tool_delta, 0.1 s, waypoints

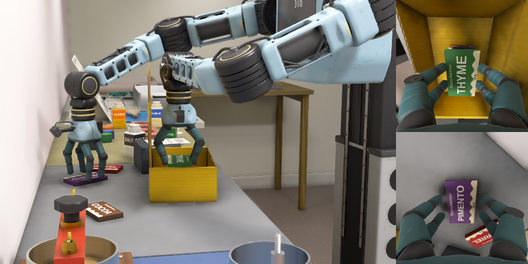R -288 358 1460, 0 100 0, -68 0 73, 69, tips 19 -42 131, 19 42 131, -19 42 131, -19 -42 131. L -46 307 1384, 0 100 -1, -100 0 -7, 51, tips 19 33 131, 19 -34 131, -19 -34 131, -19 33 131. Base. Camera 385, 0 17 98, 100 0 0

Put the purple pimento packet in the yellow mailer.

R499500513501501500488t500506500i500493500m500493500r500508500 L500500536500500500486t500498500i500504500m500504500r500496500 B500500500
